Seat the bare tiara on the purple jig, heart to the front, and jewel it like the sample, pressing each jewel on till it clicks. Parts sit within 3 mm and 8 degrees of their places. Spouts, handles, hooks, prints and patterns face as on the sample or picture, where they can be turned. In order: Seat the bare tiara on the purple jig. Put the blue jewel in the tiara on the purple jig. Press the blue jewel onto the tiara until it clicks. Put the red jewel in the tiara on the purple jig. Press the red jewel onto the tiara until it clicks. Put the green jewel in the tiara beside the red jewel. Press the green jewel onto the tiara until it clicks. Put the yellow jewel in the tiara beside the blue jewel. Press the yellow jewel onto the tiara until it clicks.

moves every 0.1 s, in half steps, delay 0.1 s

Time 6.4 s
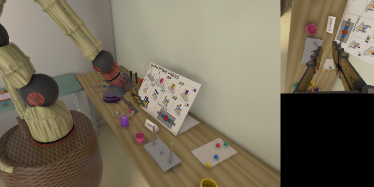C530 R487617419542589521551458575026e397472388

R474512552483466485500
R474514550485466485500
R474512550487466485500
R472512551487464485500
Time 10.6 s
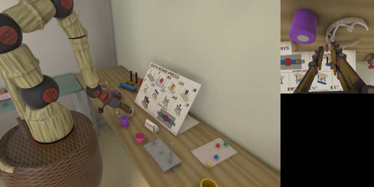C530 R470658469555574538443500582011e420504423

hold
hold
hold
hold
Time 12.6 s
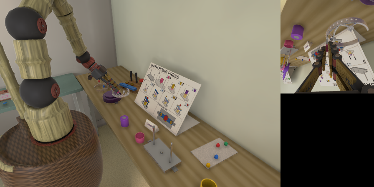C530 R450632493565574481528501596005e403491450

R454498552502540500500
R452496552500540500500
R452496552500540500500
R454496552502540502500
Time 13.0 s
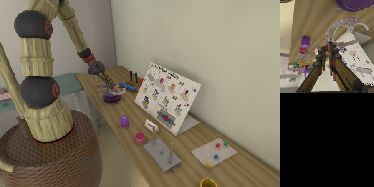C530 R441632505557574464553500585005e401499462

R454496552502540502500
R454498552502540500500
R454500552500542500500
R456504552500540500500
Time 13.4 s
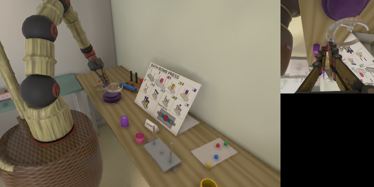C530 R432632514546574451572500569005e400505470

R462520547500532500500
R467536537502524500500
R480544520502514500500
R491538507
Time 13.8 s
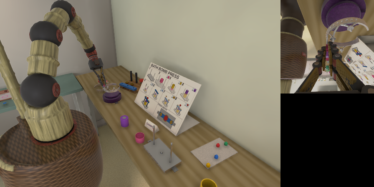C530 R424638524535574442585500552005e400517481

R500522498
hold
R502496498
hold
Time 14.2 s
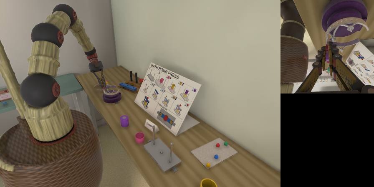C530 R424642524534574443586500551005e400521483

hold
R496512502498500500500
R494524505496502500500
R496530502
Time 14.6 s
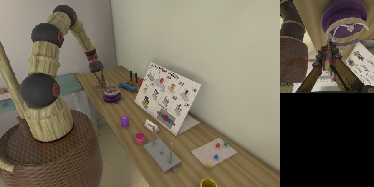C530 R424644525534574442586500551005e400522484

R498524500
R500518496
R500514496
R500508496
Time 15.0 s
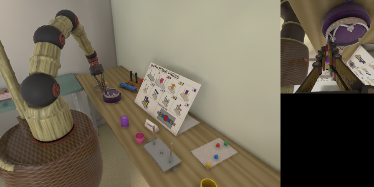C530 R423649526534573441586501550005e400528486

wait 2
R500496498
hold
R500496498500500500510
hold
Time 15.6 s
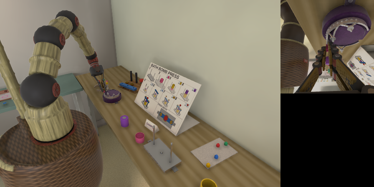C530 R423650526534573441586501550005e400529487

hold
hold
hold
hold
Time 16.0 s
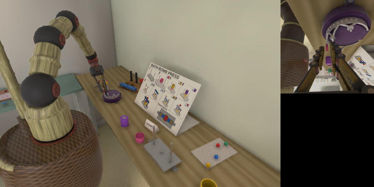C530 R423650526534573441586501550016e400529487

R498480500
R495452506502498498500
R502428502507492493515
R521422482515482485500
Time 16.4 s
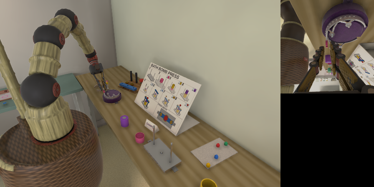C530 R423645527535573442586500551016e399527486

R546438456518476478500
R569460436518472478500
R586482424514474481500
R593490420513476485500
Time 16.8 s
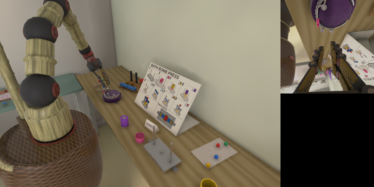C530 R433635518553574458575482564022e398510474

R593492420513478489500
R593490418515480493500
R591488416518482496500
R591488414518486500500
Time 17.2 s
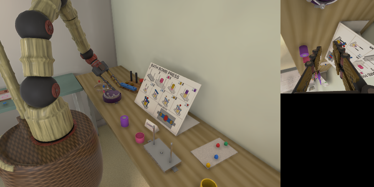C530 R454633500563574476562470572031e405495456

R591490414518492504500
R593492416521496506500
R591494416523500508500
R591494416523504510500
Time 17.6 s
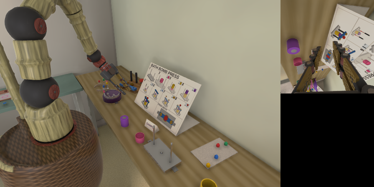C530 R470632486561578489561463570031e412488443

R591494414525508512500
R591494416525510512500
R591496414525514512500
R591498414523516512500
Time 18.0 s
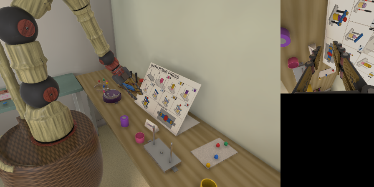C530 R488632469553585500568457560031e421483426

R591500416523516512500
R591502416521514512500
R591502416521514510500e550504455
R591504414519514512500e559506463
